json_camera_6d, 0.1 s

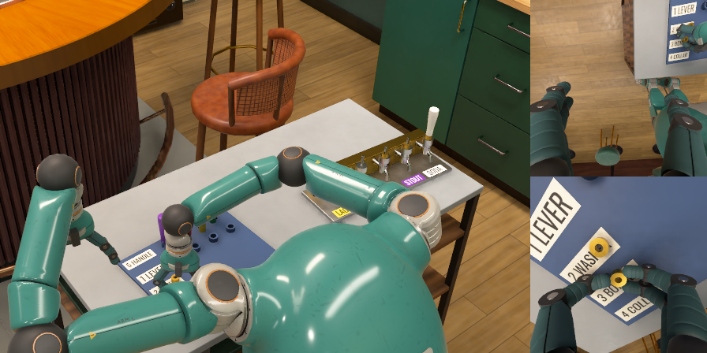R -200 280 1774, -3 78 62, 100 2 3, 13, tips 0 -18 130, 12 13 131, -12 11 132. L -358 181 1408, -3 78 62, 87 -29 40, 126, tips 0 75 145, 12 -74 147, -12 -74 147. Base. Camera 1335, 4 -78 -62
{"right": {"position": [-0.200, 0.280, 1.774], "rotation": [-0.010, -0.621, 0.784, 0.999, 0.019, 0.028], "gripper": 0.013, "thumb": [0.000, -0.018, 0.130], "index": [0.012, 0.013, 0.131], "middle": [-0.012, 0.011, 0.132]}, "left": {"position": [-0.358, 0.181, 1.408], "rotation": [-0.497, -0.548, 0.673, 0.867, -0.290, 0.404], "gripper": 0.126, "thumb": [0.000, 0.075, 0.145], "index": [0.012, -0.074, 0.147], "middle": [-0.012, -0.074, 0.147]}, "base": [0.000, 0.000, 0.000]}

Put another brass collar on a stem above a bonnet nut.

{"right": {"position": [-0.200, 0.280, 1.774], "rotation": [-0.010, -0.621, 0.784, 0.999, 0.020, 0.028], "gripper": 0.000, "thumb": [0.000, -0.014, 0.127], "index": [0.012, 0.011, 0.130], "middle": [-0.012, 0.010, 0.130]}, "left": {"position": [-0.359, 0.181, 1.408], "rotation": [-0.497, -0.548, 0.673, 0.867, -0.290, 0.404], "gripper": 0.126, "thumb": [0.000, 0.075, 0.145], "index": [0.012, -0.074, 0.147], "middle": [-0.012, -0.074, 0.147]}, "base": [0.000, 0.000, 0.000]}
